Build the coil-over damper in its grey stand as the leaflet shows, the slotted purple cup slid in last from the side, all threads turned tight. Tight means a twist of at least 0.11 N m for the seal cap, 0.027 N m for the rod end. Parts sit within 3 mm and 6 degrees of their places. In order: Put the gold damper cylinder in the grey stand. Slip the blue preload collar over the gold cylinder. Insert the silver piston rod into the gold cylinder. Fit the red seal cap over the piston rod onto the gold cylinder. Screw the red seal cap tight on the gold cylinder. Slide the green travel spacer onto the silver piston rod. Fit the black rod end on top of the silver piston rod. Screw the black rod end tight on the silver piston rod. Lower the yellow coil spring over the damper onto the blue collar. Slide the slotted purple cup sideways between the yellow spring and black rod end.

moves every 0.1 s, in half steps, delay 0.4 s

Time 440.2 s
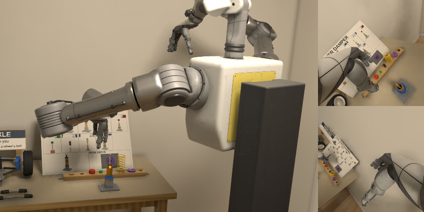C512 R525536719500600500435500576104t509490633i525612635m507613635r489613631e618515731 L446636687502600499497499400069t512490634i526402636m507409636r489457571e423584574

L495594505t500498500i500505500
L500588498t500501500m500501500
L501570496t500494499i500503499m500503499r500500499
L501546496t500499500i500502500m500500499r500500501
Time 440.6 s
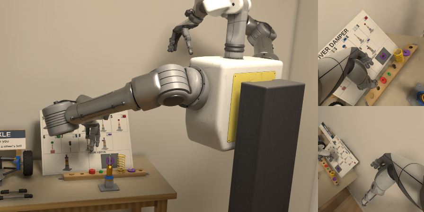C512 R526536719500600500435500576104t509490633i525612635m507613635r489613631e618515731 L437647698502600499497499400049t513481634i526415636m507417636r489457571e426586585

L502524498t500498500i500502500m500501500r500500501
Li500499500m500499500
Li500499500
Li500499500m500499500
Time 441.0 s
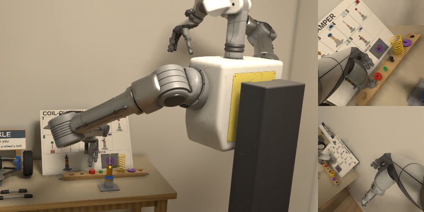C512 R526536719500600500435500576104t509490633i525612635m507613635r489613631e618515731 L436665699501600500497500400040t514477634i526421635m507422635r489457571e432597587

hold
L502498498i500501500
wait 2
L501510494t500497500i500503500m500503500
L501524492500502502500t500496500i500502500m500502500r500500499
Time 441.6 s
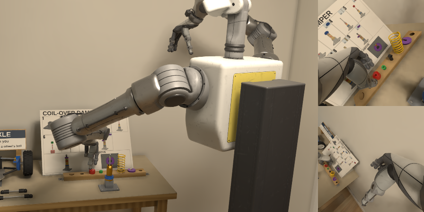C512 R526536719500600500435500576104t509490633i525612635m507613635r489613631e618515731 L436666699500600500497500400041t514478634i526420635m507420635r489457572e432598587

L501530494t501487498i499506499m500506499r500500497
L501524496500500500500t500499500i500501500m500501500r500499500
L502512498r500500501
hold
hold
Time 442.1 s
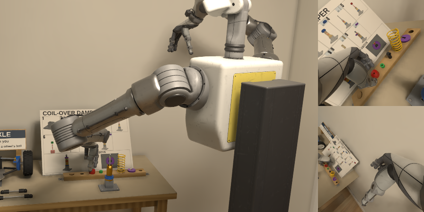C512 R526536719500600500435500576104t509490633i525612635m507613635r489613631e618515731 L436670698500600500496500400033t515472634i525424635m507423635r489457570e433600586

Lt500501500
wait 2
L500502498t500497500i500504500m500503500
Lt501496500i500505500m500504500
Li500505500m500504500
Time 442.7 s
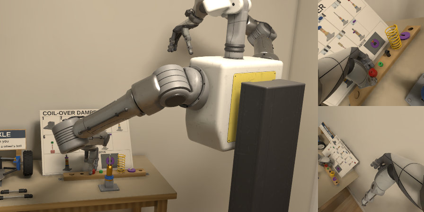C512 R526536719500600500435500576104t509490633i525612635m507613635r489613631e618515731 L436672698500600500496500400035t514475634i526424635m507424635r489457571e434600587

Lt501497500i500505500m500504500
Lt500497500i500505500m500504500
Lt500497500i500505500m500504500
Lt500501500i500500499m500504500
L500496498i500500499m500504500
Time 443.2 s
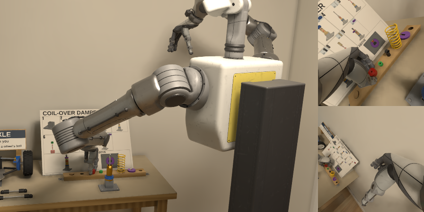C512 R526536719500600500435500576104t509490633i525612635m507613635r489613631e618515731 L436672698500600500496500400026t515471634i526429635m507428635r489457571e434601587

L500484498t500497500i500503500m500500499
L502466498t501492499i499506500m500502499r500500498
L502444498t501491498i499506499m500502499r500500497e482468501
L502426498500498500500t501490498i499506498m500504499r500500497
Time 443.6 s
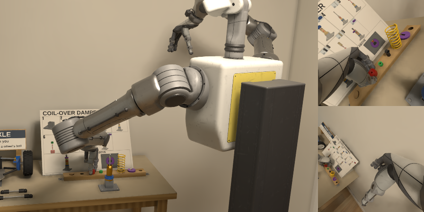C512 R526536719500600500435500576104t509490633i525612635m507613635r489613631e618515731 L436672698500600500496500400023t515471634i526431635m507432635r489457571e434601587

L502410498500486500500t501489497i499507497r500500497
L504400497500472500500t501488497i499508498m500505498r500500497
L505398491500458500500t501487496r500500497
L514404484500448498500t501486496i498508498r500500497
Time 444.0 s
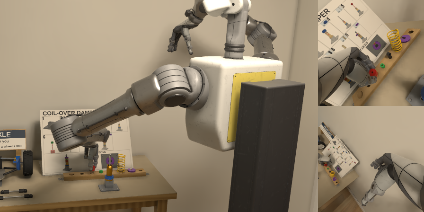C512 R526536719500600500435500576104t509490633i525612635m507613635r489613631e618515731 L436664698500600500496500400021t515470634i526432636m507433635r489457569e430595585

L533426461498442498500t501487496r500499497
L550448440498440500500t501487497i498509497r500499497
L560472427500440502500t501487497e517534489
L565490420500442500500t501487497r500499498
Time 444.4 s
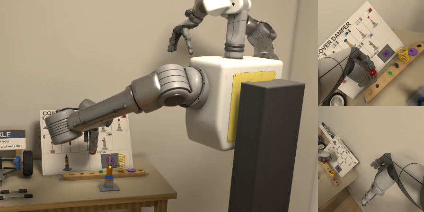C512 R526536719500600500435500576104t509490633i525612635m507613635r489613631e618515731 L437643697500600501520501402020t515469634i526433636m507433635r489457565e428593583

L565502422498444498500t501486496
L558508429496448499500t501486496r500499499
L543514449496460501500t501486496r500498499
L528520468496472501500t501487496
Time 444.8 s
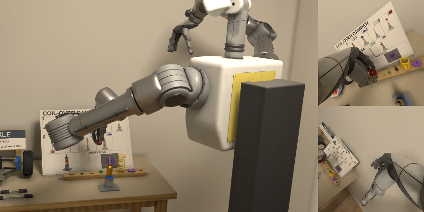C512 R526536719500600500435500576104t509490633i525612635m507613635r489613631e618515731 L447634684500600501559501419020t515469634i526433636m507433635r489456562e432599580

L514516484498486500500t501487496
Lt500487496
L501500496498500500500t500487496
R501498496 Lt500487497
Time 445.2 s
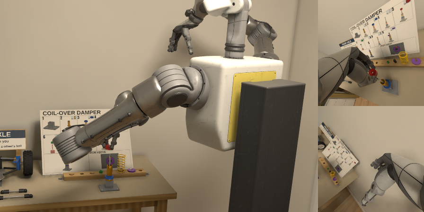C512 R526536719500600500435500576104t509490633i525612635m507613635r489613631e618515731 L457635672500600501582501443020t515469634i526433636m507433635r489453560e439609581

L502500498t500487497
Lt500487497
Lt500486496m500504499
L502498498t500486496
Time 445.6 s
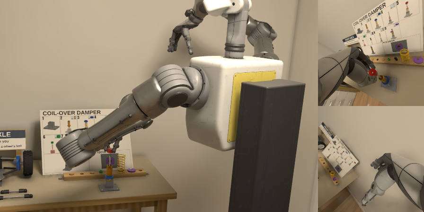C512 R526536719500600500435500576104t509490633i525612635m507613635r489613631e618515731 L458637671500600500585500447020t515469634i526433636m507433635r489453560e439610581

Lt500486496
Lt500487496
L500500498t500487496
L500506498503500495500t500487496
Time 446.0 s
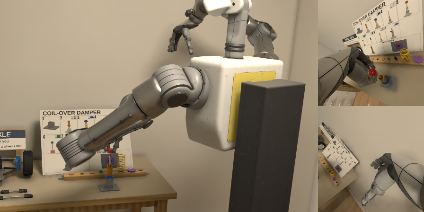C512 R526536719500600500435500576104t509490633i525612635m507613635r489613631e618515731 L458637671500600500585500447020t515469634i526433636m507433635r489453560e439610581

L498514498507500493500t500487497e497504480
L497518496509498493500t500487497e499504478
L497518496507498495500t500487497
L500518498t500486497
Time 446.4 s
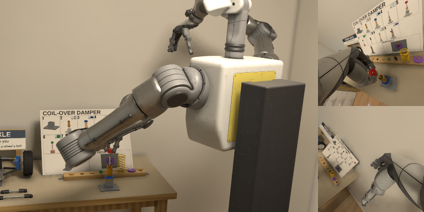C512 R526536719500600500435500576104t509490633i525612635m507613635r489613631e618515731 L458637671500600500585500447020t515469634i526433636m507433635r489453560e439610581

L500520498t500486497
L502528500t500486496
L502536498t500486496
L500534498t500487496
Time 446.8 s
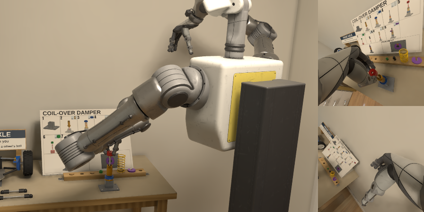C512 R526536719500600500435500576104t509490633i525612635m507613635r489613631e618515731 L458641671505600505585499447020t515469634i526433636m507433635r489453560e440612576

L499526496t500487496
L502520498t500487497
L502516498t500487497
L500510498t500487497
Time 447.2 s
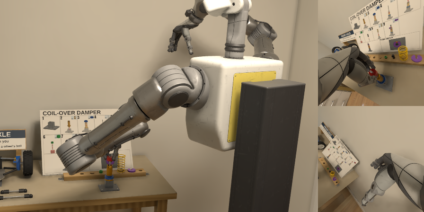C512 R526536719500600500435500576104t509490633i525612635m507613635r489613631e618515731 L458648671505600505585499447020t515469634i526433636m507433635r489453560e442614575

L500504498t500486496
Lt500486496
Lt500486496m500503499
Lt500487497
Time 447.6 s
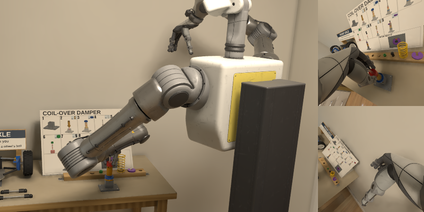C512 R526536719500600500435500576104t509490633i525612635m507613635r489613631e618515731 L458652671505600505585499447020t515469634i526433636m507433635r489453560e443615574

Lt500487497
L500500498500504500500t500487497
L500500498500518500500t500487496
L500500498500536500500t500486496e471470478
L500500500502566500500t500487496
L500502500502594500500t500487497i498509497e436418451
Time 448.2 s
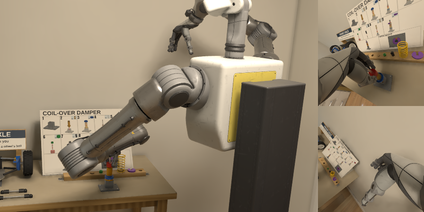C512 R526536719500600500435500576104t509490633i525612635m507613635r489613631e618515731 L458653671505600505584499446020t515469634i526433636m507433635r489453560e442615573

L500500498500610500500t500487497
L502500498500612498500t500487497
L502502500499612496500t500487497
L502502500499610496500t499487497
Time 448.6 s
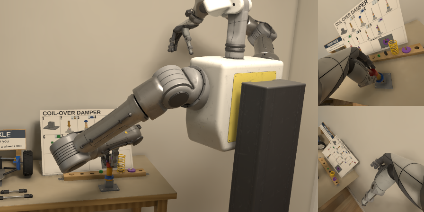C512 R526536719500600500435500576104t509490633i525612635m507613635r489613631e618515731 L458653671506600502553499415020t515469634i526433636m507433635r489453560e433604566

L500500500502600498500t499487496i499509497
L498500498502590498500t499487496
L498500498500588500500t499486496
L502498500498592500500t499487497
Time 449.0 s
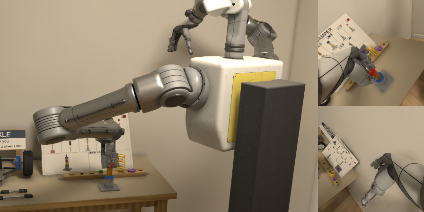C512 R526536719500600500435500576104t509490633i525612635m507613635r489613631e618515731 L458653671506600496474498403020t515469634i525433635m507433635r489453560e421580568

L504498499498598498500t499487497
L506500499498604498500t499487497
L506500499498610498500t499487497
L506498497498612500500t499487497e542512605
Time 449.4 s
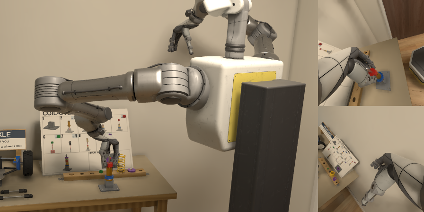C512 R526536719500600500435500576104t509490633i525612635m507613635r489613631e618515731 L458653671502600494421498439020t515469634i526433635m507433635r489453560e419565583

L504498497498612500500t499487496
L504500497498612502500t499487496
L504500497498612502500t499487496e549500588
L501498496498612502500t499487497
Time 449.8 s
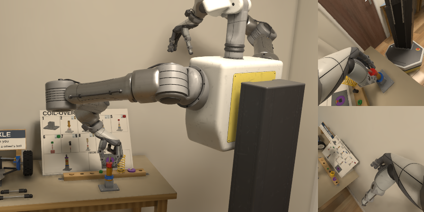C512 R526536719500600500435500576104t509490633i525612635m507613635r489613631e618515731 L458653671498600495401499512020t515469634i526433635m507433635r489453560e425570601

L501498496496602503500t499488497i498510497
L502498498498564502500t499487497
L502498498498524502500t499487497
Lt499487497
